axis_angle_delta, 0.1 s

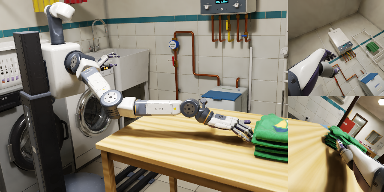R 316 -947 795, 28 -33 -90, 38 -83 42, 0, tips 55 104 74, 22 109 123, 4 100 125, -13 109 121, -32 99 105. L 533 209 941, 90 -12 -41, -40 6 -91, 45, tips 15 -40 124, 21 -100 126, 4 -100 125, -13 -100 122, -28 -100 105. Base. Camera -602 -1578 1314, 58 76 -28, 78 -62 -7

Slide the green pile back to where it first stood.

right position: 0.0 -0.1 -0.1; thumb: 0.0 0.0 0.0; index: 0.0 0.0 0.0; middle: 0.0 0.0 0.0; ring: 0.0 0.0 0.0; little: 0.0 0.0 0.0
left position: 0.0 0.0 0.0; gripper: 4.5; thumb: 0.0 0.0 0.0; index: 0.0 0.0 0.0; middle: 0.0 0.1 0.0; ring: 0.0 0.1 0.1
base: 0.0 0.0 0.0
